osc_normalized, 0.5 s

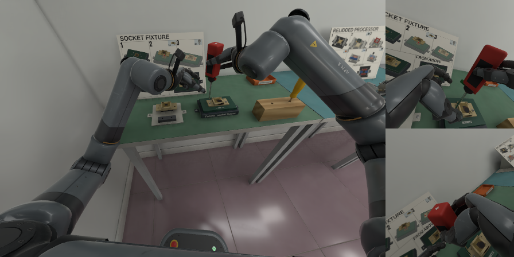R 636 -40 232, 54 72 -43, 80 -60 -1, 36, tips 18 19 124, 26 72 125, 6 72 125, -15 72 121. L 612 16 151, 29 -78 -56, -94 -34 0, 47, tips 17 -3 124, 27 -89 125, 6 -44 75, -13 -40 67. Base. Camera 130 5 402, 69 5 -73, 7 -100 0

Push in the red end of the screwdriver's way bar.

[0.014, 0.001, -0.034, 0.005, 0.008, 0.519, 0.56, 0.000, 0.000, 0.000, 0.000, 0.000, 0.000, 0.000, 0.000, 0.000, 0.000, 0.000, 0.000, -0.024, 0.043, -0.115, 0.490, 0.166, -0.045, 0.02, 0.000, 0.000, 0.000, 0.000, 0.000, 0.000, 0.000, 0.000, 0.000, 0.000, 0.000, 0.000, 0.000, 0.000, 0.000]
